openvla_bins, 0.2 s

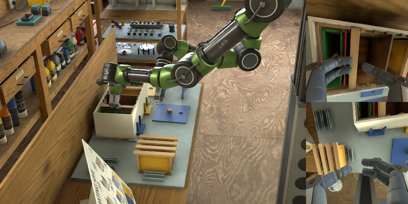R 19 4 1790, -12 92 37, 16 -35 92, 19, tips 0 -19 130, 12 18 131, -12 18 131. L -156 6 1914, -3 74 68, 18 -66 73, 19, tips 0 19 129, 12 -17 130, -12 -18 131. Base. Camera 1089, -4 -87 -49

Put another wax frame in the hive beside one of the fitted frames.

128 156 106 128 128 128 39 128 128 128 128 128 128 128 128 128 128 121 121 128 128 128 39 128 128 128 128 128 128 128 128 128 128 128 128
